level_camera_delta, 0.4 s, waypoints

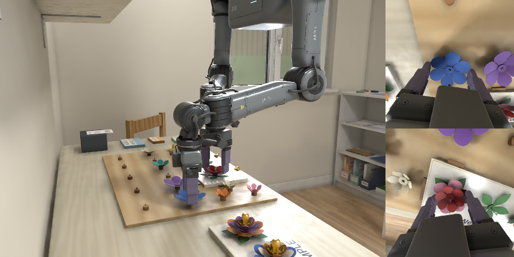R 69 328 991, 0 100 0, -77 0 63, 66. L -11 343 814, 0 100 0, -13 0 99, 78. Base. Camera 381, 0 20 98, 100 1 0

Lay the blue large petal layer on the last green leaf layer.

R493478507500499500500 L500477502500500500499 B500500500
